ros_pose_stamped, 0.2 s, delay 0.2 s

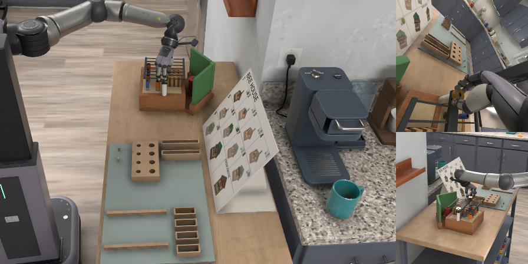R 82 -607 975, -1 0 -100, -81 59 1, 17, tips 9 24 104, 21 52 105, 3 56 105, -9 36 47. Base. Camera -1289 -402 1897, 74 -19 -65, -19 -98 6
pose: {position: {x: 0.0815, y: -0.6070, z: 0.9749}, orientation: {x: 0.452, y: -0.892, z: -0.002, w: 0.003}}
gripper: {position: 0.0173}
thumb: {thumb_x: 0.0093, thumb_y: 0.0239, thumb_z: 0.1038}
index: {index_x: 0.0212, index_y: 0.0516, index_z: 0.1048}
middle: {middle_x: 0.0033, middle_y: 0.0560, middle_z: 0.1053}
ring: {ring_x: -0.0090, ring_y: 0.0359, ring_z: 0.0471}
base: {forward: 0.0000, left: 0.0000, turn_left: 0.000}

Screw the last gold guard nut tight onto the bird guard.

pose: {position: {x: 0.0812, y: -0.6060, z: 0.9752}, orientation: {x: 0.410, y: -0.912, z: -0.002, w: 0.000}}
gripper: {position: 0.0023}
thumb: {thumb_x: 0.0213, thumb_y: 0.0500, thumb_z: 0.0928}
index: {index_x: 0.0182, index_y: 0.0406, index_z: 0.0998}
middle: {middle_x: 0.0042, middle_y: 0.0409, middle_z: 0.0991}
ring: {ring_x: -0.0086, ring_y: 0.0355, ring_z: 0.0474}
base: {forward: 0.0000, left: 0.0001, turn_left: 0.000}
